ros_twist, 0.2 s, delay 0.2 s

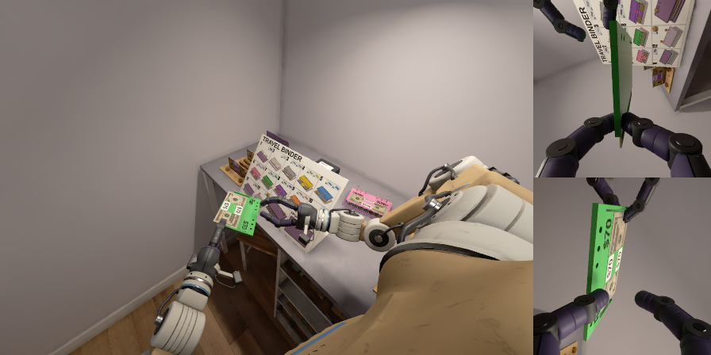R 384 -310 227, 82 57 -1, 5 -6 100, 24, tips 0 -21 146, 0 20 146. L 411 -185 230, 67 -74 -8, 17 25 -95, 0, tips 0 5 145, 0 -7 146. Base. Head -40 39. Camera 79 -59 669, 59 -50 -63, -65 -76 0

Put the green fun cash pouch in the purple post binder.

right_twist: {linear: {x: 0.014, y: 0.032, z: 0.016}, angular: {x: -0.25, y: 0.35, z: 0.24}}
right_gripper: {position: 0.024}
right_thumb: {thumb_x: 0.000, thumb_y: 0.000, thumb_z: 0.000}
right_index: {index_x: 0.000, index_y: 0.000, index_z: 0.000}
left_twist: {linear: {x: 0.000, y: 0.000, z: 0.000}, angular: {x: 1.24, y: -1.37, z: -0.15}}
left_gripper: {position: 0.000}
left_thumb: {thumb_x: 0.000, thumb_y: 0.000, thumb_z: 0.000}
left_index: {index_x: 0.000, index_y: 0.000, index_z: 0.000}
cmd_vel: {linear: {x: 0.000, y: 0.000}, angular: {z: 0.00}}
head: {pan: 0.00, tilt: 0.00}
